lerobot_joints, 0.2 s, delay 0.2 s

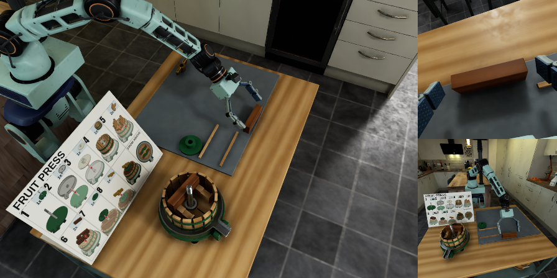R joints -17 62 14 77 79 -28 111, 763 249 934, 72 -3 -69, -4 -100 0, 136. Torso joints 449. Base. Camera 948 -500 1867, -25 51 -82, 90 43 0
{"j1.pos": -17.1, "j2.pos": 62.3, "j3.pos": 14.3, "j4.pos": 77.1, "j5.pos": 79.2, "j6.pos": -28.3, "j7.pos": 111.3, "grip.pos": 99, "t1.pos": 448.6, "forward.pos": 0.0, "left.pos": 0.0, "turn_left.pos": 0.0}

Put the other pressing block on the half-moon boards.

{"j1.pos": -17.0, "j2.pos": 63.7, "j3.pos": 14.1, "j4.pos": 75.4, "j5.pos": 79.1, "j6.pos": -27.9, "j7.pos": 111.0, "grip.pos": 99, "t1.pos": 448.7, "forward.pos": 0.0, "left.pos": 0.1, "turn_left.pos": 0.0}
